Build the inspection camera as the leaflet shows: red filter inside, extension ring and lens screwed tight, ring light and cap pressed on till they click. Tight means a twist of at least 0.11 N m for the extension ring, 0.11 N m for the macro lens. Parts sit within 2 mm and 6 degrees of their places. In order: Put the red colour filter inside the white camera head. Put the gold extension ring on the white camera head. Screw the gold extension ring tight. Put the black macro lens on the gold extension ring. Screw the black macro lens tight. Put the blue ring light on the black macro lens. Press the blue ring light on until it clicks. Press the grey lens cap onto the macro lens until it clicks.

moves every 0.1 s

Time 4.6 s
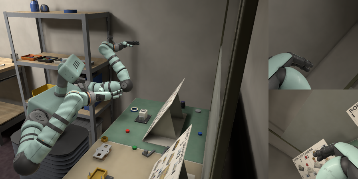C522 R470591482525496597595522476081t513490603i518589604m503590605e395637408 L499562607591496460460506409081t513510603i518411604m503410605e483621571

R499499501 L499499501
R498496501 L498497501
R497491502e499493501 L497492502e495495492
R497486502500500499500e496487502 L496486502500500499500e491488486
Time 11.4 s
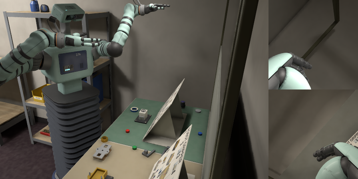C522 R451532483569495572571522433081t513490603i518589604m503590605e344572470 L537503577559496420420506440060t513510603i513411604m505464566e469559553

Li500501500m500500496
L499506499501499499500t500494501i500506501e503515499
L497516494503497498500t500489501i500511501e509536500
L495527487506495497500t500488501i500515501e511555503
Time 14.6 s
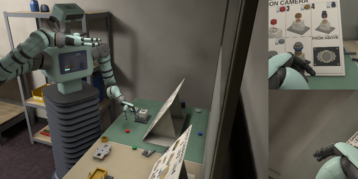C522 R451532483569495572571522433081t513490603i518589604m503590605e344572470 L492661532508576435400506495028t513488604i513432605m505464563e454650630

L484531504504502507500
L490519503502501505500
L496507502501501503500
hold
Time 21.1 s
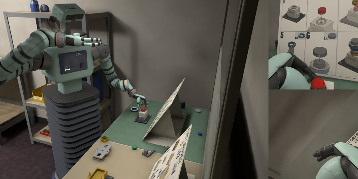C522 R452532483569495572571522433081t513490603i518589604m503590605e344572470 L513662566515578439403500476010t513477604i513445605m505462553e455644655

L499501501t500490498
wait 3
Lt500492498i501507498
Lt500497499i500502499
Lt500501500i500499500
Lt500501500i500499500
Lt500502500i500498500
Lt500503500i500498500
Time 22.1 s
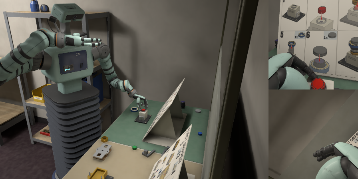C522 R452532483569495572571522433081t513490603i518589604m503590605e344572470 L513662566515578439403500476013t513478604i513444605m505462553e455644655

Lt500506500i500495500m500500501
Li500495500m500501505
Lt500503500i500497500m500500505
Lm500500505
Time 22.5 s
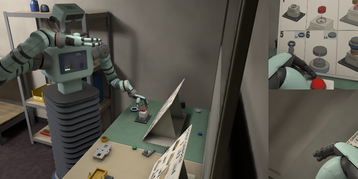C522 R452532483569495572571522433081t513490603i518589604m503590605e344572470 L513663566515578439403500476020t513483604i513439605m505463557e455644655

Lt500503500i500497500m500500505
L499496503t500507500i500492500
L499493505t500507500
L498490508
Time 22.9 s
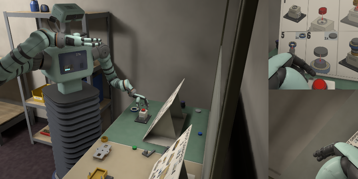C522 R452532483569495572571522433081t513490603i518589604m503590605e344572470 L513661567515578439403500476028t513489604i513432605m505463562e455644656

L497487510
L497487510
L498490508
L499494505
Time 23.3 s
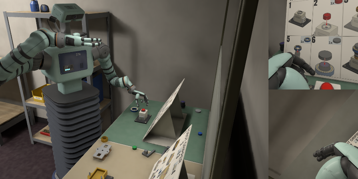C522 R451532483569495572571522433081t513490603i518589604m503590605e344572470 L512657571515578439403500476031t513491604i513431605m505463562e454643658

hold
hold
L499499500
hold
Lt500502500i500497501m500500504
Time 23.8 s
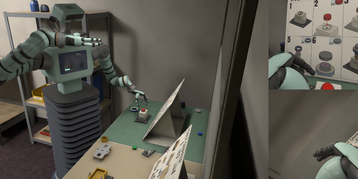C522 R452532483569495572571522433081t513490603i518589604m503590605e344572470 L512656571515578439403500476031t513491604i513431605m505463562e453643658

Lt500508501i502491502m499497519
Lt500515500i504487501m499479536
Lt500517498i505485498m500459536
Lt500512498i505490498m501452523
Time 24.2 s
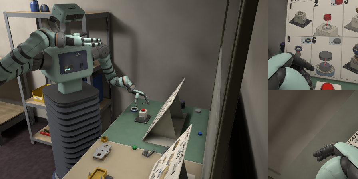C522 R452532483569495572571522433081t513490603i518589604m503590605e344572470 L512656571515578439403500476061t513504605i516416606m504445598e453643658

Lm501469507
Lm501483501
hold
Lm500496500
